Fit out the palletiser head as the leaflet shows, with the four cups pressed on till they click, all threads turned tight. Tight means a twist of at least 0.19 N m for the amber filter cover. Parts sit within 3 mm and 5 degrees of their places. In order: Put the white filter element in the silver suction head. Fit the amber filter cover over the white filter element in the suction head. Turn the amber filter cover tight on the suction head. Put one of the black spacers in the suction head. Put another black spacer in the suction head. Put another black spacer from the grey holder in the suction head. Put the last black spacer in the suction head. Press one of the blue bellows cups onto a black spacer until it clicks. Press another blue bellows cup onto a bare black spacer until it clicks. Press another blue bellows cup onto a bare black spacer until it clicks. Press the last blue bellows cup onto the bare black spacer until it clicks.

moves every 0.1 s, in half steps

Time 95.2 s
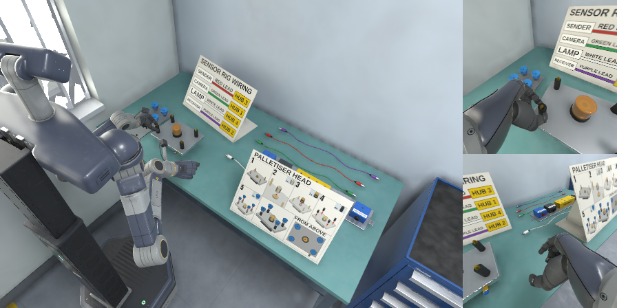C549 R466767460498576564600503500032t515514624i516579625m506543574r490540566l479539560e446742350 L421771522555583509516500401006t515469624i516440626m507455563r490458556l478458551e339760447

L498510500t501497499i501504499
Lt500501500i500499500r500501500
Lt500502500i500497500r500501500
Lt500503500i499496500
Lt500504500i499496500
Lt500505500i499493500m500501505r500500503l500501504
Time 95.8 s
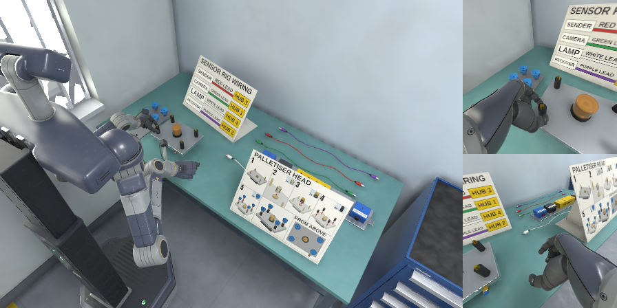C549 R466767460498576564600503500032t515514624i516579625m506543574r490540566l479539560e446742350 L421772522555583509517500401012t515473624i515436626m507455563r490458556l478458551e338760447

Lt500502500m500501504r500501504l500501503
Lm500501508r500501508l501502506
L498492498t500505500i500493500l500500503
L498482498t500514501i500486500l500500503
L496464499m499500502r500500502l500500502
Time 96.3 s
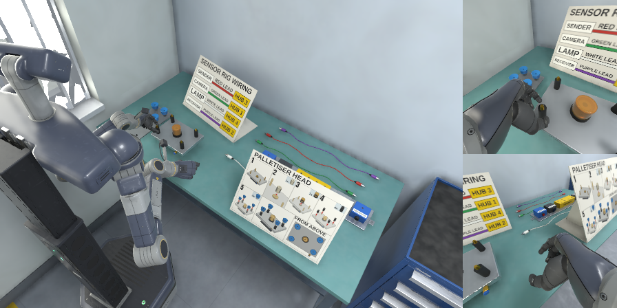C549 R466767460498576564600503500032t515514624i516579625m506543574r490540566l479539560e446742350 L421770522555583509517500401024t515480624i515425626m507457571r490459564l478460557e339760447

L495442503t500509500m499500503
L481438520500496498500r500500501
L459450547500490498500m500500502l500500501
L444468567500488498500
L439484576500486498500
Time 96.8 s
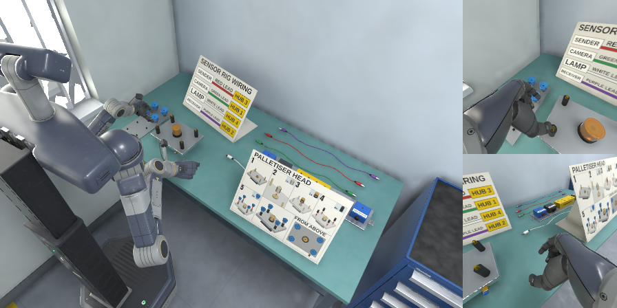C549 R466767460498576564600503500032t515514624i516579625m506543574r490540566l479539560e446742350 L413757531555582513522500403037t515489624i515417626m506457574r490459566l478460559e345760452

L437496578502484498500
L437504576502484498500l501501501
L441514577500484498500
L443522579502484498500e518496517
L450532572502486498500
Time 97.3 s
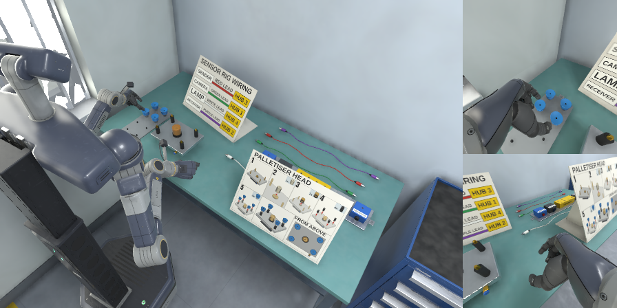C549 R466767460498576564600503500032t515514624i516579625m506543574r490540566l479539560e446742350 L396760554554581522537500407037t515489624i515417626m506457574r490460566l479461560e349759457

L463542562500488498500
L478546545500490500500
L494546525502494500500
L505540511502496500500
L506528503
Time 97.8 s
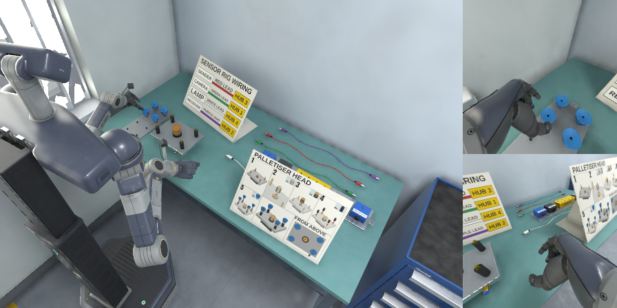C549 R466767460498576564600503500032t515514624i516579625m506543574r490540566l479539560e446742350 L392772565553581525543500410037t515489624i515417626m506457574r490460566l479461560e350758458

L504514501
hold
L500500498
hold
hold
